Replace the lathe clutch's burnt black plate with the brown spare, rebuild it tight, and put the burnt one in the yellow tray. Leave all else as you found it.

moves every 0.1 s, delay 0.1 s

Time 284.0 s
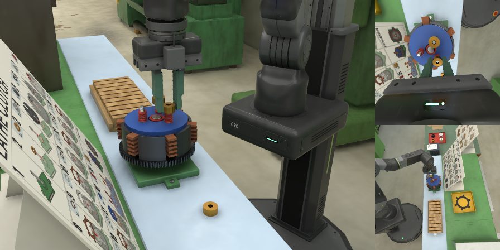C525 R494573419500600500596500526024e547472481

R501499500500536500507
R501499500500514500500
hold
hold
hold
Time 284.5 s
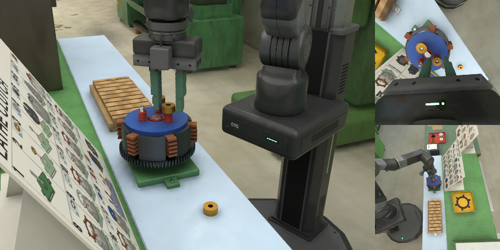C525 R494573418500600500596500472031e547472481

hold
R500499502500475500500
R500499502500450500500
R501499501500440500500
R501500500499440500500
R500500501499440500500
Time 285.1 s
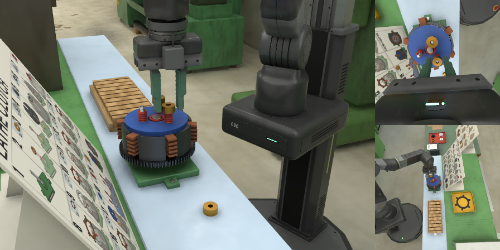C525 R494573418500600500592500540031e547472481

R500499502500439500500
R501499501500439500500
R501499500500440500500
R500499501500440500500
R500499501500439501500
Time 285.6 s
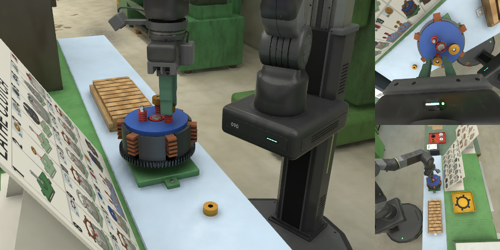C525 R494573418500600500515500599031e547472481

R500499501500439501500
R501499501500440500500
R501499501500440500500
R500500501500439500500
R500499501500439500500
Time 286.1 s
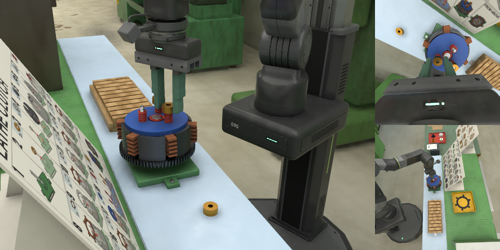C525 R494573418500600499412500547031e547472481

R501499501500440500500
R501499501500440501500
R501500501500439501500
R500499501500439500500
R500499501500440500500
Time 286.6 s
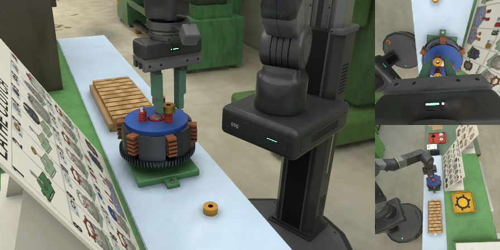C525 R494573418500600500413500450031e547472481

R500499501500440500500
R501500501500440501500
R501500501500440501500
R501499501500439500500
R500499501500439500500
